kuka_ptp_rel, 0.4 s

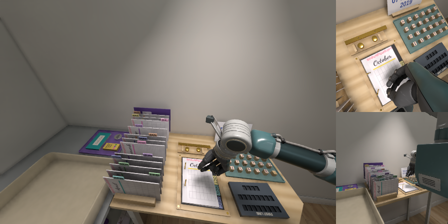R joints 86 67 -82 132 86 -86 135, 401 -137 140, -9 63 -77, 37 -70 -62, 0, tips 16 43 122, 23 58 124, 6 56 124, -10 40 64, -21 39 58. Torso joints 618. Base. Camera 141 -4 579, 84 0 -55, 0 -100 0

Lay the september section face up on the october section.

PTP_REL {A1 9.73, A2 -22.44, A3 2.50, A4 2.34, A5 -0.16, A6 -13.54, A7 3.29}
GRIP(8.0)
SET_thumb({thumb_x -1.7, thumb_y -14.8, thumb_z 5.4})
SET_index({index_x 1.6, index_y 3.8, index_z 1.8})
SET_middle({middle_x 0.4, middle_y 5.6, middle_z 3.4})
SET_ring({ring_x 0.0, ring_y 0.0, ring_z 2.9})
SET_little({little_x -0.1, little_y 0.1, little_z 3.0})
